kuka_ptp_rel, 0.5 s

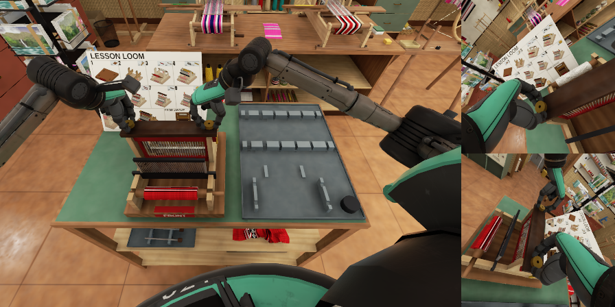R joints 48 47 -48 107 70 -67 -10, 479 -113 1040, 1 0 -100, 57 82 1, 18, tips 11 28 124, 24 60 125, 7 63 125, -10 43 56, -22 42 51. L joints 52 31 -50 97 37 -78 34, 556 91 1040, 0 1 -100, -97 24 1, 19, tips 17 -30 124, 24 -65 125, 6 -62 124, -10 -43 56, -22 -41 51. Torso joints 375. Base. Head -20 51. Camera 81 -27 1427, 58 -22 -79, -35 -94 1

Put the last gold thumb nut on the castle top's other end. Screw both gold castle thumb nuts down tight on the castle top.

R: PTP_REL {A1 -0.19, A2 0.33, A3 0.16, A4 0.22, A5 0.19, A6 0.14, A7 -0.10}
R: GRIP(0.0)
R: SET_thumb({thumb_x -7.4, thumb_y -0.3, thumb_z 1.1})
R: SET_index({index_x 0.6, index_y -1.8, index_z -0.5})
L: PTP_REL {A1 1.23, A2 1.69, A3 1.39, A4 -4.46, A5 15.76, A6 6.16, A7 -25.14}
L: GRIP(1.4)
L: SET_thumb({thumb_x -1.0, thumb_y -0.9, thumb_z -0.9})
L: SET_index({index_x -0.4, index_y 0.8, index_z -1.0})
SET_base({forward 0.0, left 0.3, turn_left 0.05})
